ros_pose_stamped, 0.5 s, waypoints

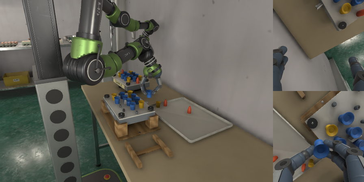R 324 -145 174, -5 5 -100, -80 60 7, 13, tips 0 -14 144, 12 18 146, -12 15 146. L 647 450 240, 0 0 -100, -77 64 1, 126, tips 0 75 145, 12 -74 147, -12 -74 147. Base. Camera -156 -851 535, 45 80 -38, 87 -49 1
right_pose: {position: {x: 0.3245, y: -0.1453, z: 0.1741}, orientation: {x: 0.448, y: -0.893, z: -0.032, w: 0.012}}
right_gripper: {position: 0.0129}
right_thumb: {thumb_x: 0.0000, thumb_y: -0.0136, thumb_z: 0.1437}
right_index: {index_x: 0.0115, index_y: 0.0182, index_z: 0.1461}
right_middle: {middle_x: -0.0115, middle_y: 0.0145, middle_z: 0.1459}
left_pose: {position: {x: 0.6468, y: 0.4498, z: 0.2404}, orientation: {x: 0.423, y: -0.906, z: -0.003, w: 0.001}}
left_gripper: {position: 0.1261}
left_thumb: {thumb_x: 0.0000, thumb_y: 0.0752, thumb_z: 0.1454}
left_index: {index_x: 0.0115, index_y: -0.0741, index_z: 0.1465}
left_middle: {middle_x: -0.0115, middle_y: -0.0741, middle_z: 0.1465}
base: {forward: 0.0000, left: 0.0000, turn_left: 0.000}

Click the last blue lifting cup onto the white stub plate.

right_pose: {position: {x: 0.1909, y: -0.0880, z: 0.1565}, orientation: {x: 0.429, y: -0.903, z: -0.035, w: 0.015}}
right_gripper: {position: 0.0000}
right_thumb: {thumb_x: 0.0000, thumb_y: 0.0149, thumb_z: 0.1271}
right_index: {index_x: 0.0115, index_y: -0.0089, index_z: 0.1339}
right_middle: {middle_x: -0.0115, middle_y: -0.0093, middle_z: 0.1346}
left_pose: {position: {x: 0.6471, y: 0.4493, z: 0.2405}, orientation: {x: 0.423, y: -0.906, z: -0.003, w: 0.000}}
base: {forward: 0.0001, left: 0.0000, turn_left: 0.000}
